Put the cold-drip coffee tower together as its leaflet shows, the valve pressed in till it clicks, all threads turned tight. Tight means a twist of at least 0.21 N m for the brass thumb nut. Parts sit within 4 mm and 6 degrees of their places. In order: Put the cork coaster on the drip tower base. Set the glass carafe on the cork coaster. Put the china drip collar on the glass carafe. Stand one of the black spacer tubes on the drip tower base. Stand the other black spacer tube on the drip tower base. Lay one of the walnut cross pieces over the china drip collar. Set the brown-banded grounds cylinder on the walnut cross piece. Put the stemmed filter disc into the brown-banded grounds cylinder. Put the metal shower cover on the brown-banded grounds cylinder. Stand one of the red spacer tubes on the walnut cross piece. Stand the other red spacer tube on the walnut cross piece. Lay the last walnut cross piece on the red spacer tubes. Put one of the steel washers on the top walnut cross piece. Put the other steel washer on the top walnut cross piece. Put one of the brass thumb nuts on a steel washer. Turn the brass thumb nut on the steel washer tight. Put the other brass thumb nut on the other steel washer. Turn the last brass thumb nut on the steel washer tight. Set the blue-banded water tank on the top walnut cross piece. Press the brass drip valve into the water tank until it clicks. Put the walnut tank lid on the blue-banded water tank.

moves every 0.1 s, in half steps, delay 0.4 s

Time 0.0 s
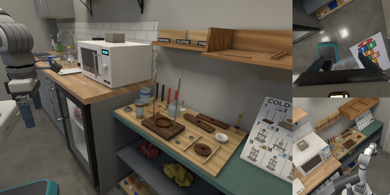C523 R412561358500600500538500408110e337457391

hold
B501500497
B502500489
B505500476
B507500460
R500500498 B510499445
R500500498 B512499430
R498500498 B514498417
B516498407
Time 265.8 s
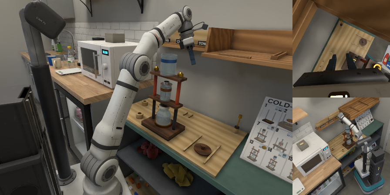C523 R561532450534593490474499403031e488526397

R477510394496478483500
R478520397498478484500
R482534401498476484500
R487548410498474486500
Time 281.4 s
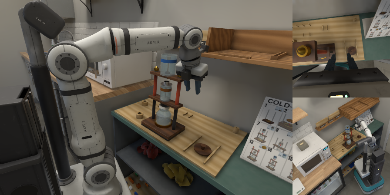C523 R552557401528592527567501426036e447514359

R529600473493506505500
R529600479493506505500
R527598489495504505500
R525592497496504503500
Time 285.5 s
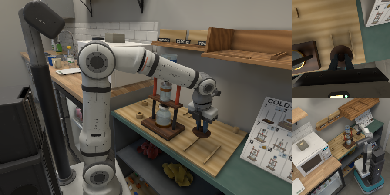C523 R563592394521597515560500420021e463514364

R477394519505494495500
R475394521505494495500
R473394523505494495500
R473398525504494497500
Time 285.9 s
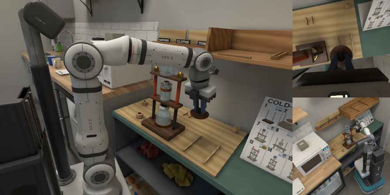C523 R557567397523596518562500421021e454514361

R472398529502494498500
R470398533502494500500
R469400539500494500500
R467406542500494502500
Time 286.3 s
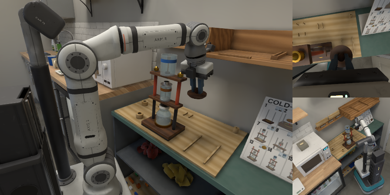C523 R552546402526594521565499424021e451514360

R464410548498494502500
R459418557498494504500
R456426567498494504500
R452444577497494506500
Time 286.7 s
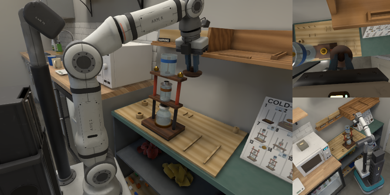C523 R546526409525594522568499427021e456514361

R451464585495494505500
R454488583495496505500
R459508576495496505500
R471522555497498506500
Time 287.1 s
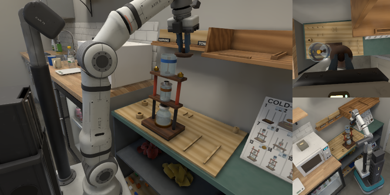C523 R537511422522595521571499429021e465514368

R482526534500498504500
R492520513
hold
hold
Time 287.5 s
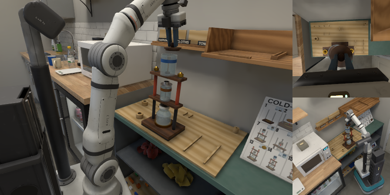C523 R528510435519597518572499431021e469515374

hold
hold
hold
hold
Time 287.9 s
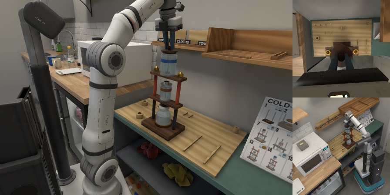C523 R527514438517597518573500431021e467515373

R500502500
R500506500498498500500
R500510498
R500510500
R500510498
R500512500
R500510500
hold
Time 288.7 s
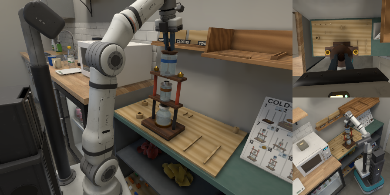C523 R527515438517597518573499432021e467515373

hold
R500500500500500500511
hold
hold
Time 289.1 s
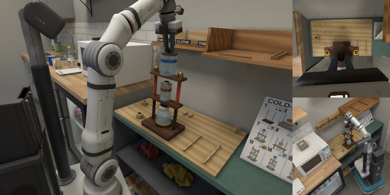C523 R527517438517597518573499432021e466515371

hold
hold
hold
R494474497500500498503
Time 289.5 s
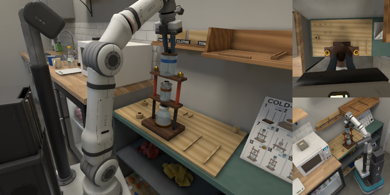C523 R527517438517597518573499432031e466515371

R487450490502500498540
R462454465504500497540
R437482440504500497540
R417502423502500498540
R418512428498500502500
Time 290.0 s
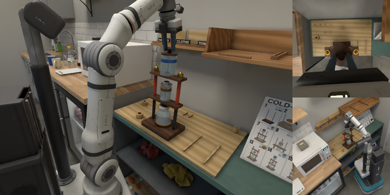C523 R526514437518597518573499432037e466515372

R434514444496500503500
R447506453496500503500
R471502472
hold
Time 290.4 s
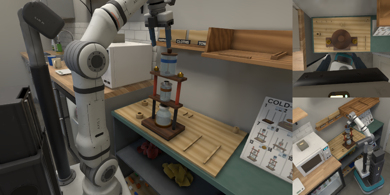C523 R514511426520596520573499432073e457514362

hold
R500500502
hold
hold
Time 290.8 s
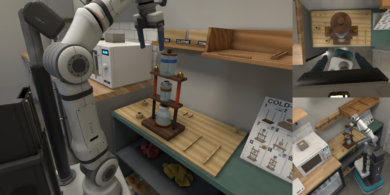C523 R505512417518597518573499432090e448515352

hold
hold
hold
hold
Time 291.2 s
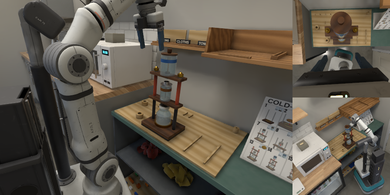C523 R505512418518597518573499432090e449515352

hold
hold
hold
hold
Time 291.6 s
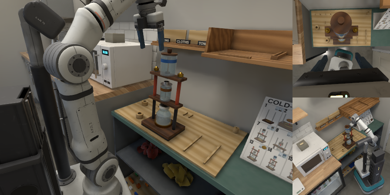C523 R505512418518597518573499432090e449515352

done
